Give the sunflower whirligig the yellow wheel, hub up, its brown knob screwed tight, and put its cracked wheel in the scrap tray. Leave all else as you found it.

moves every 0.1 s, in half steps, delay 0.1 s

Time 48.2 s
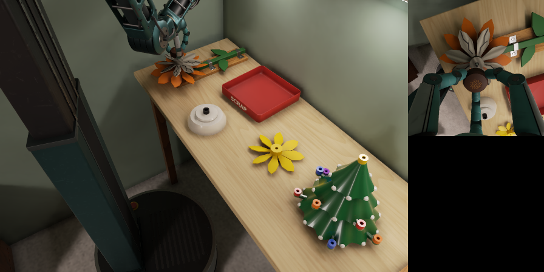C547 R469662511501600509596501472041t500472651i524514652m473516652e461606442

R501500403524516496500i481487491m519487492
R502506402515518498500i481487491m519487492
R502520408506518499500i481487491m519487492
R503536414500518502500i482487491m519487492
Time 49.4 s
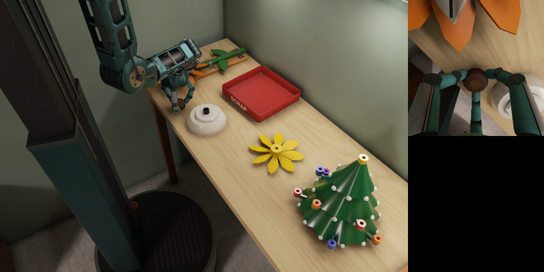C547 R469693474500600500582500443041t500472651i524514652m473516652e449611413

R498512500i482487491m518487491
R500504500t500512495i486490494m514490494
Rt500504499i495497499m505496499
Rt500499500i501500500m499500500
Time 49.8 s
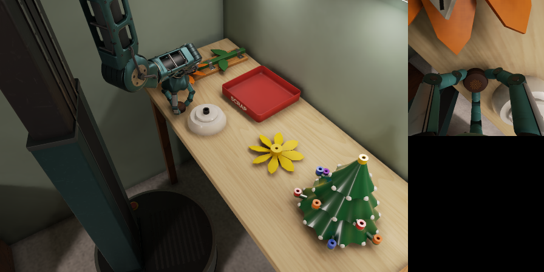C547 R469695474500600500582500442042t500472651i524514652m472516652e450611413

R500500500500498500500t500499500
Rt500498500i501501500m499501500
R500500500t500498500i502501500m499501500
Rt500494500i506504500m495503500
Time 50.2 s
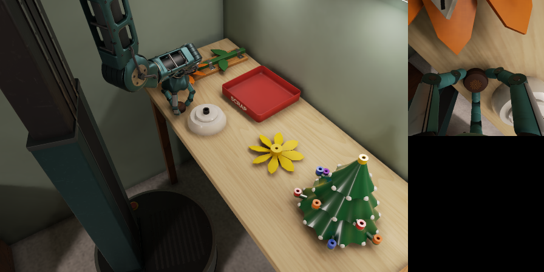C547 R469695474500600500582500443046t500469652i526515652m471517652e450611413

Rt500494500i507504500m495503500
Rt500495500
R500502500m499500500
Rt500498500
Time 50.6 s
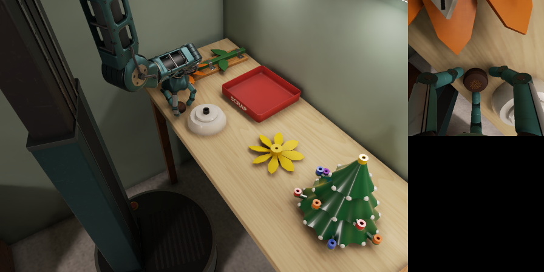C547 R469695474500600500582500443059t500463652i532519652m466520652e450611413

hold
hold
R498484500
R498464500
R500440502507500498500
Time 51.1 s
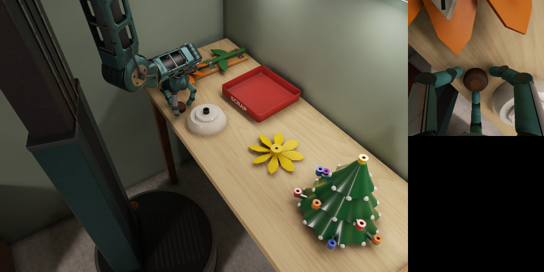C547 R469693474500600500582500443060t500462652i533519652m466519652e449611412

R499424506516502496500
R498414516524502494500
R498412533527500492500
R499424555522500495500
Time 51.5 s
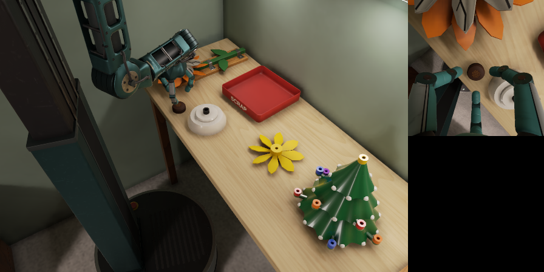C547 R469678476503599511582504443060t500462652i533519652m466519652e444610406

R497444578515500499500t500501500i498499500m502499500
R498466592t500503500i496498500m504498500
R498484598498502501500
R498496600486502505500t500501500i500500501m500500501
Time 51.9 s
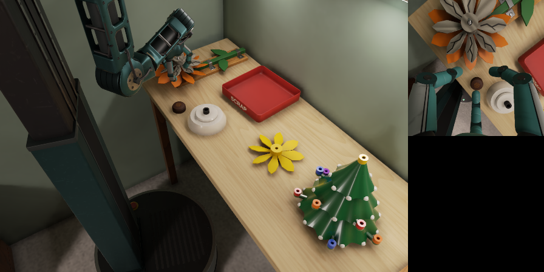C547 R468665494506597522582508443055t500464652i531518652m469518652e451611415

R498500600476502506500t500508498i490494497m510494497
R499506588474500506500t500501501i499500500m501499500
R499514572478500505500t500506499i490494497m510495497
R500528543486500505500t500498501i504502501m497502501
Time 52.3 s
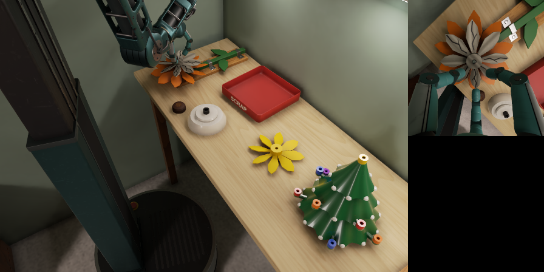C547 R468666514502600505581501442045t500468652i526515651m474515651e460606441

R500536516493500502500m497502501
R500534502t500497501
R500526498t500501501i499499501m501499501
R500516498t500507501i492496501m507496501
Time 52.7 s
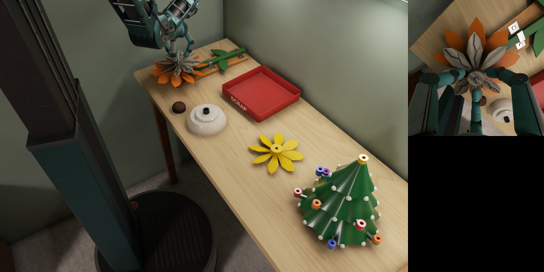C547 R468673518500600499581500441048t500467652i528516652m472516652e461604446

R500506500502498500500t500511500i490494500m510494500
Ri493496500m507496500
R500500500500498500500t500510497i488493495m512493495
Rt500518491i477487486m524486486
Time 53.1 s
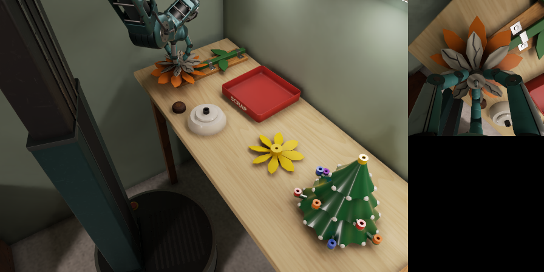C547 R468675518500600500582500442032t500476653i521512653m478512653e461604447

Rt500527484i466480474m535480474
Rt500528484i465480473m536480473
Rt500527484i464480472m535480473
R500496500i464479471m536480472
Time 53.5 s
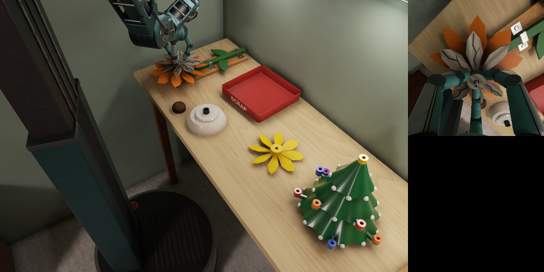C547 R468675518500600500582500443027t500479651i519511652m481511651e461604447

R500482500t500528483i463479470m536479471
R500464500i462478470m537479471
R500448500i462478469
R502436499502502499500
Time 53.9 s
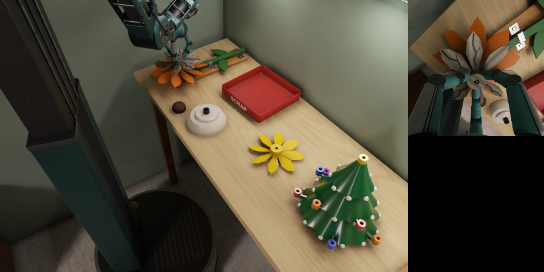C547 R468671518500600500582500443027t500479651i519511652m481511651e461604446

R516432492511512499500
R531438483519520497500
R545456476524524496500
R552474472526524494500
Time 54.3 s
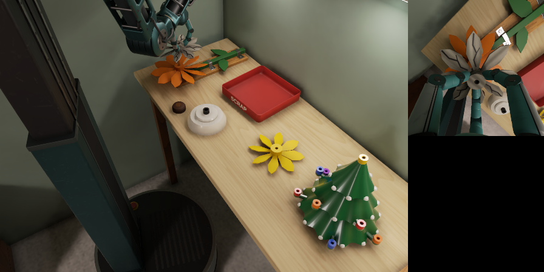C547 R473655516503599511576505435027t500479651i519511652m481511651e459608436

R556488473528524495500
R554498474528526495500
R554502474526526494500
R554500474524526494500
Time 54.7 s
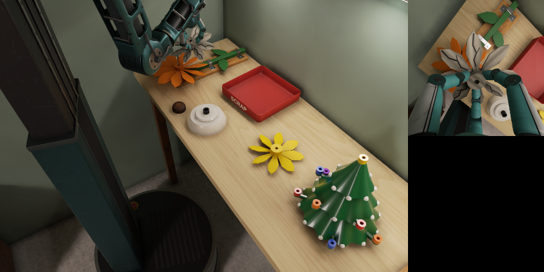C547 R485653510510595530562517424027t500479651i519511652m481511651e455611422

R556500475522528493500
R558502473519530497500
R561502472515534499500m537480471
R565502471510536502500m537480471
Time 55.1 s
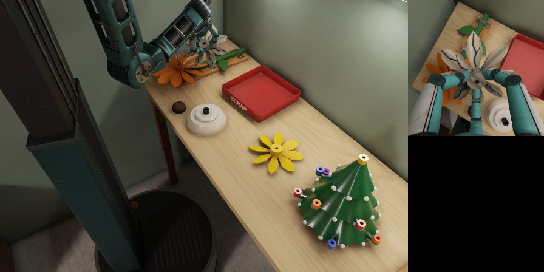C547 R498653505521589541545528415027t500479651i519511652m481511651e451611415

R567500471505536505500m537480471
R567502471504536507500m538480471
R567504471505536505500m538480471
R567508471504536507500m538480471
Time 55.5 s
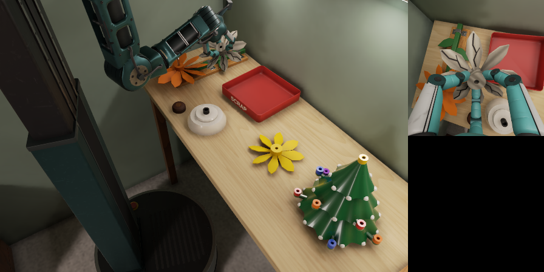C547 R512653498528588539520534408027t500479651i519511652m481511651e451611415

R564510473500534510500m538480471
R562512476493534513500m538480471
R557516479490530516500m538480471
R554520480487528519500i461479468m538481471
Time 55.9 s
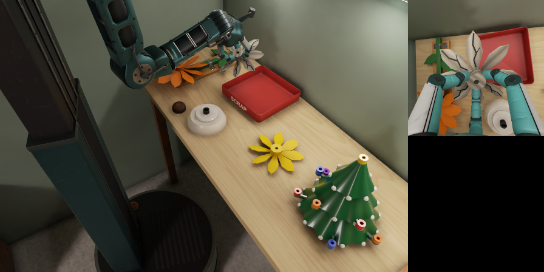C547 R526656492529591530492533406027t500479651i519511652m481511651e457611419

R550524479485526521500i461479468m538481471
R547530483484526523500i461479468m538481471
R543538484484526523500i461479468m538481471
R536544486484524523500i461479468m538481471
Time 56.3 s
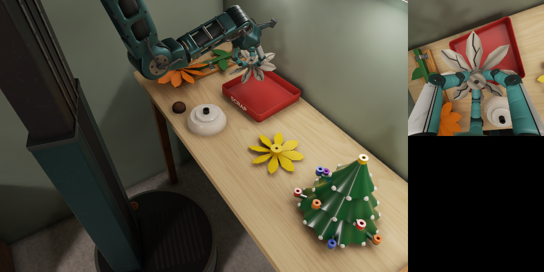C547 R537662487517597515469519407027t500479651i519511651m481511651e468608426

R529550491485522521500i461479468m538481471
R522554493485520519500i461479468m538481471
R512548495488516514500i461479468m538481471
R505536497494512507500i461479468m538481471
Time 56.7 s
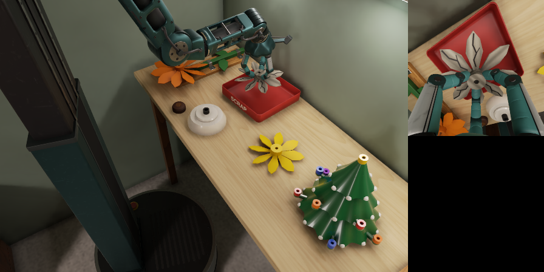C547 R542672485504600503454505411027t500479651i519511651m481511651e477605432

R500520500497506503500i461479468m538481471
R500506500i461479468m538481471
Ri461479468m538481471
Ri461479468m538481471
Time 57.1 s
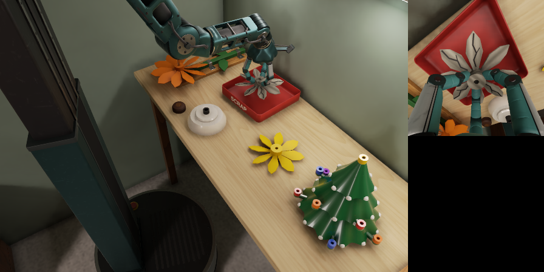C547 R542678484500600500449500414027t500479651i519511651m481511651e480603434

R500502500i461479468m538481471
R500516500i461479468m538482471
R500532500i461479468m538482471
R500546500i461479468m538482471
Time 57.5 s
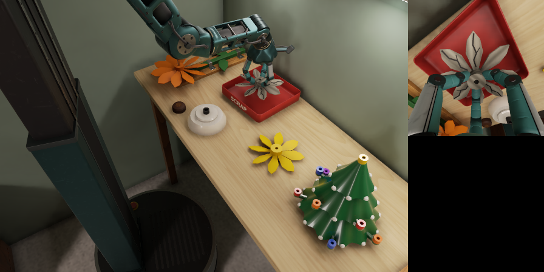C547 R542680484500600500449500414027t500479651i519511651m481511651e481603435

R498552501i461479468m538482471
R498542501500500498500i461479468m538482471
R500526500i461479468m538482471
R500512500i461479468m538482471
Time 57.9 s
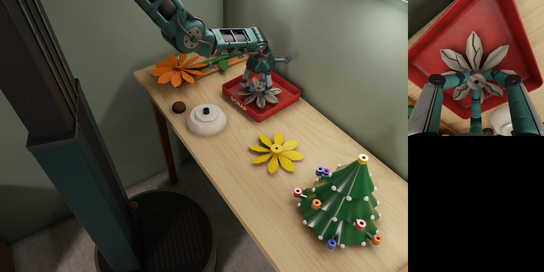C547 R542689485500600500449500414027t500479651i519511651m481511651e484601437

R500506500t500522488i468483478m531485480
Rt500508497i488494495m512495495
R500500500500498500500t500499500i500500501m500500501
Rt500499500i501500500m499500500
